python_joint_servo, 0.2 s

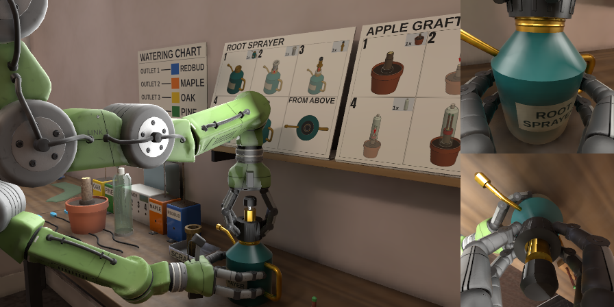R joints -9 12 64 25 135 126 -172, 587 -118 160, 0 -1 -100, 73 -69 0, 39, tips 19 -28 146, 18 28 146, -18 28 146, -18 -28 146. L joints -39 6 5 56 40 28 40, 585 -117 56, 93 -36 -10, -37 -93 0, 94, tips 18 56 147, 18 -55 147, -18 -54 147, -18 55 147. Torso joints 777. Base. Camera -22 -715 455, 67 73 -15, 73 -68 0
right.servo_j([-0.160, 0.202, 1.119, 0.436, 2.361, 2.194, -2.997])
right.gripper.move(0.039)
right.move_thumb(0.019, -0.028, 0.146)
right.move_index(0.018, 0.028, 0.146)
right.move_middle(-0.018, 0.028, 0.146)
right.move_ring(-0.018, -0.028, 0.146)
left.servo_j([-0.688, 0.103, 0.089, 0.971, 0.699, 0.497, 0.699])
left.gripper.move(0.094)
left.move_thumb(0.018, 0.056, 0.147)
left.move_index(0.018, -0.055, 0.147)
left.move_middle(-0.018, -0.054, 0.147)
left.move_ring(-0.018, 0.055, 0.147)
torso.move(0.777)
base.move(0.000, 0.000, 0.000)

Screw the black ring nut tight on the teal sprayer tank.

right.servo_j([-0.161, 0.203, 1.123, 0.436, 2.359, 2.198, -2.997])
right.gripper.move(0.023)
right.move_thumb(0.018, 0.005, 0.132)
right.move_index(0.018, -0.016, 0.124)
right.move_middle(-0.018, -0.016, 0.123)
right.move_ring(-0.018, 0.015, 0.123)
left.servo_j([-0.688, 0.103, 0.088, 0.971, 0.697, 0.498, 0.699])
left.gripper.move(0.080)
left.move_thumb(0.019, 0.025, 0.146)
left.move_index(0.019, 0.001, 0.136)
left.move_middle(-0.017, -0.001, 0.137)
left.move_ring(-0.017, -0.002, 0.136)
